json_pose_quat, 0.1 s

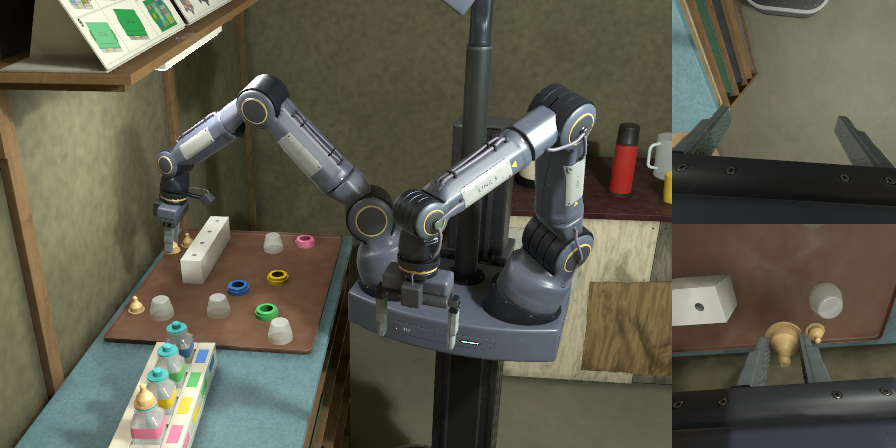R 91 -718 166, 3 -16 -99, 97 26 -1, 30. L 445 15 279, 0 0 -100, 0 100 0, 110. Base. Camera 1516 304 988, -84 -34 -41, -37 93 -1
{"right": {"position": [0.091, -0.718, 0.166], "rotation": [0.062, 0.606, 0.791, -0.052], "gripper": 0.030}, "left": {"position": [0.445, 0.015, 0.279], "rotation": [0.001, 0.000, -1.000, -0.001], "gripper": 0.110}, "base": [0.000, 0.000, 0.000]}

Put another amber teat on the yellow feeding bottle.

{"right": {"position": [0.139, -0.691, 0.175], "rotation": [0.064, 0.603, 0.794, -0.049], "gripper": 0.027}}
